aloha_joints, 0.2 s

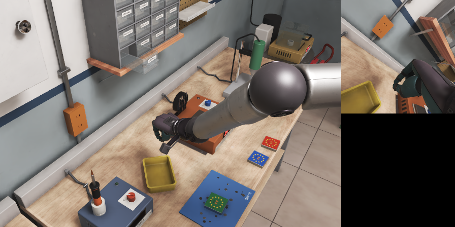R joints -37 88 -38 80 53 -19 6, 691 14 158, 28 -25 -93, 89 -29 35, 0, tips 15 40 124, 16 52 125, 6 45 63, -10 43 56, -22 41 51. Torso joints 928. Camera 313 734 901, 33 -71 -62, -90 -44 2
[-0.641, 1.537, -0.659, 1.389, 0.925, -0.337, 0.098, 0.00, 0.015, 0.040, 0.124, 0.016, 0.052, 0.125, 0.006, 0.045, 0.063, -0.010, 0.043, 0.056, -0.022, 0.041, 0.051, 0.928]

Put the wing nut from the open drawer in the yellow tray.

[-0.567, 1.658, -0.597, 1.248, 0.852, -0.338, 0.105, 0.00, 0.016, 0.050, 0.120, 0.018, 0.041, 0.121, 0.006, 0.045, 0.063, -0.010, 0.043, 0.055, -0.021, 0.041, 0.051, 0.928]
